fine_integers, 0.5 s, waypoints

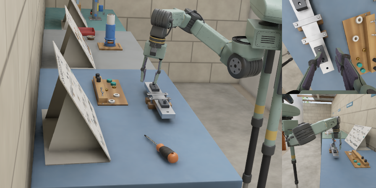R 616 90 87, 12 3 -99, 99 -9 12, 39. Base. Camera 572 1896 681, 4 -94 -35, -100 -6 7
61622,8990,8664,22726,20790,1696,3948,0,0,0

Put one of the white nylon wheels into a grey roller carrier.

66061,10250,8198,27495,12621,5464,3555,0,0,0
